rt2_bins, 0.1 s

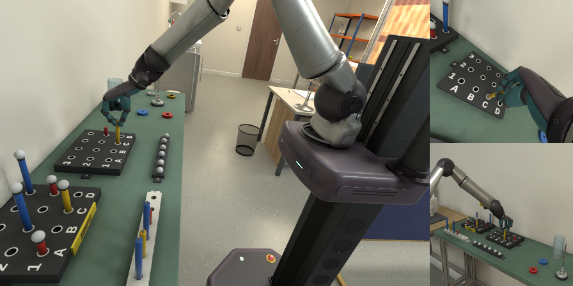R 633 -177 952, 0 0 -100, 100 -1 0, 1, tips 17 40 124, 22 55 121, 3 58 121, -10 40 66, -22 39 59. Base. Camera 455 516 1283, -17 -87 -47, -98 11 15

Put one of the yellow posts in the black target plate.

0 128 129 123 128 128 128 255 128 128 128 128 128 128 128 128 128 128 128 128 128 128 128 128 128 128
